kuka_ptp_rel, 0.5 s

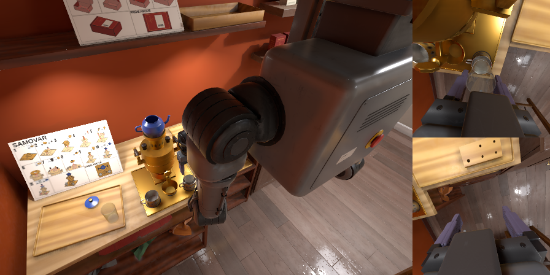R joints -15 5 -5 120 25 -96 -14, 367 -270 1028, 16 -1 -99, -7 -100 0, 94. L joints 2 -1 -23 87 29 -89 -8, 418 129 922, 0 1 -100, -3 -100 -1, 58. Torso joints 663. Base. Camera -185 415 1732, 63 -40 -67, -51 -86 3

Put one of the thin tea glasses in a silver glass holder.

L: PTP_REL {A1 0.11, A2 -3.07, A3 3.85, A4 -7.29, A5 -2.45, A6 6.92, A7 -1.03}
L: GRIP(54.7)
